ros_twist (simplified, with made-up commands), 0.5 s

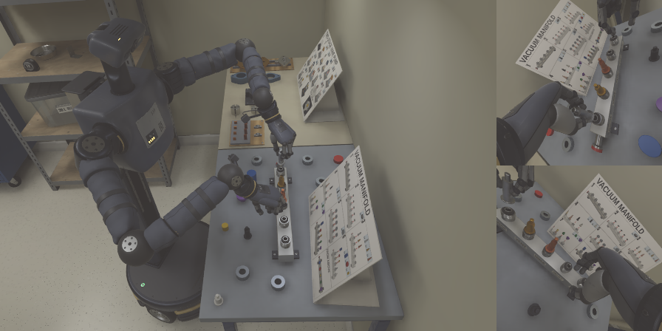R 577 -108 153, 0 0 -100, 86 51 0, 32, tips 15 23 124, 24 70 125, 6 71 126, -10 41 65, -21 39 60. L 538 153 153, 0 0 -100, -88 48 -1, 11, tips 15 -32 124, 24 -58 126, 7 -59 125, -10 -43 56, -22 -42 51. Base. Camera 833 -791 1062, -30 65 -69, 93 35 -7

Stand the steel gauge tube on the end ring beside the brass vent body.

right_twist: {linear: {x: 0.000, y: 0.000, z: 0.000}, angular: {x: 0.00, y: 0.00, z: 0.00}}
right_gripper: {position: 0.032}
right_thumb: {thumb_x: 0.000, thumb_y: 0.000, thumb_z: 0.000}
right_index: {index_x: 0.000, index_y: 0.000, index_z: 0.000}
right_middle: {middle_x: 0.000, middle_y: 0.000, middle_z: 0.000}
right_ring: {ring_x: 0.000, ring_y: 0.000, ring_z: 0.000}
right_little: {little_x: 0.000, little_y: 0.000, little_z: 0.000}
left_twist: {linear: {x: -0.004, y: -0.003, z: -0.015}, angular: {x: -0.01, y: -0.02, z: 0.00}}
left_gripper: {position: 0.000}
left_thumb: {thumb_x: 0.000, thumb_y: 0.000, thumb_z: 0.000}
left_index: {index_x: 0.000, index_y: 0.000, index_z: 0.000}
left_middle: {middle_x: 0.000, middle_y: 0.000, middle_z: 0.000}
left_ring: {ring_x: 0.000, ring_y: 0.000, ring_z: 0.000}
left_little: {little_x: 0.000, little_y: 0.000, little_z: 0.000}
cmd_vel: {linear: {x: 0.000, y: 0.000}, angular: {z: 0.000}}
